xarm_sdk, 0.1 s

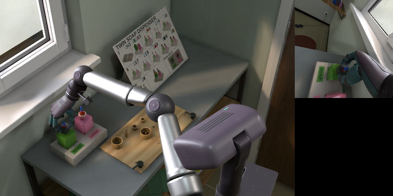R 678 -187 141, -1 0 -100, 59 81 -1, 32, tips 15 22 124, 24 69 125, 6 70 125, -10 40 61, -21 40 55. Base. Camera -155 716 1354, 34 -66 -67, -89 -45 -1
arm.set_servo_cartesian([678.0, -186.7, 141.3, -179.6, -0.3, 144.1])
arm.set_gripper_position(287)
arm.move_thumb(14.9, 22.4, 124.0)
arm.move_index(24.0, 69.4, 124.9)
arm.move_middle(6.3, 70.1, 124.9)
arm.move_ring(-9.9, 40.2, 61.2)
arm.move_little(-21.0, 40.3, 55.1)
base.move(0.0, 0.0, 0.0)

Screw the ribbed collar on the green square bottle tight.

arm.set_servo_cartesian([676.7, -188.2, 136.9, -179.6, -0.3, 121.1])
arm.set_gripper_position(157)
arm.move_thumb(16.3, 39.4, 120.2)
arm.move_index(22.7, 61.7, 123.1)
arm.move_middle(6.4, 61.7, 122.8)
arm.move_ring(-10.0, 40.3, 59.0)
arm.move_little(-21.0, 40.3, 53.6)
